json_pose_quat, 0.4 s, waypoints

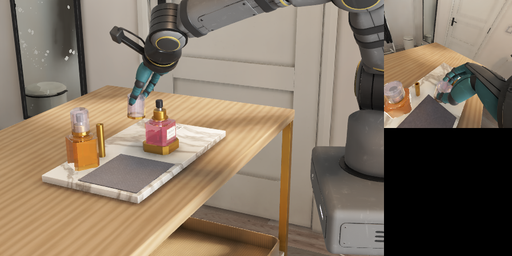R 518 -62 974, 49 -9 -87, -19 -98 0, 28, tips 13 18 104, 20 59 105, 6 59 105. Camera 304 1022 1298, 9 -94 -33, -100 -9 -2
{"arm": {"position": [0.518, -0.062, 0.974], "rotation": [0.024, 0.962, -0.091, 0.257], "gripper": 0.028, "thumb": [0.013, 0.018, 0.104], "index": [0.020, 0.059, 0.105], "middle": [0.006, 0.059, 0.105]}}

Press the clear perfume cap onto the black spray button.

{"arm": {"position": [0.487, -0.134, 1.004], "rotation": [0.038, 0.954, -0.148, 0.256], "gripper": 0.013, "thumb": [0.015, 0.044, 0.096], "index": [0.018, 0.045, 0.101], "middle": [0.005, 0.046, 0.100]}}
